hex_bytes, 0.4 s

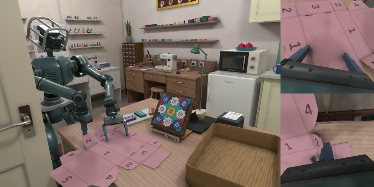R -326 495 924, 0 100 0, -79 -1 61, 0. L -155 539 956, 24 76 -60, -93 0 -37, 110. Base. Camera 557, -1 29 96, 100 4 0

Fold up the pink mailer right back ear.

8007CD7D7800800800FEE800800800800800800000800800800
